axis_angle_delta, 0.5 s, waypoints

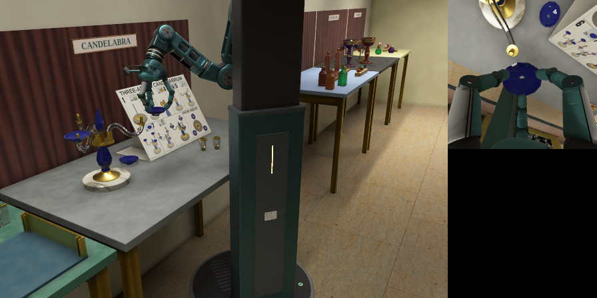R 75 337 261, 0 1 -100, 65 -76 -1, 56, tips 0 -35 152, 31 18 152, -33 19 152. Base. Camera -1264 518 587, 89 -29 -35, -31 -95 -2

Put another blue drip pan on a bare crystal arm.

position: -0.5 5.2 1.8; rotation: 0.01 0.00 -1.00 17.2; gripper: 4.2; thumb: 0.0 1.0 -0.3; index: -1.5 -0.9 -0.5; middle: 1.6 -0.9 -0.5
base: 0.0 0.0 0.0
